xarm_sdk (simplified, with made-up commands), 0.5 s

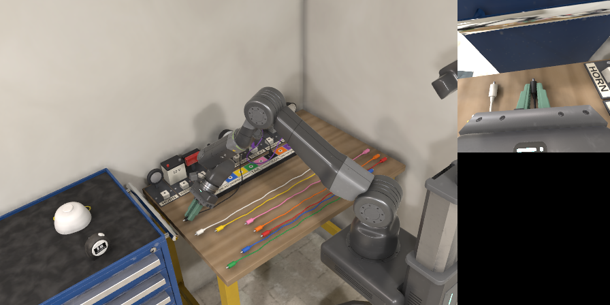R 605 362 16, 4 73 -69, 100 -5 0, 13. Base. Camera -547 873 1205, 68 -42 -59, -58 -81 -9
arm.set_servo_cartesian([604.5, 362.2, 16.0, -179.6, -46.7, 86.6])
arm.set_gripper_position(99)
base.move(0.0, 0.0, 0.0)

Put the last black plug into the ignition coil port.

arm.set_servo_cartesian([604.3, 349.8, 71.4, -180.2, -40.0, 91.9])
arm.set_gripper_position(0)
base.move(0.1, 0.0, 0.0)
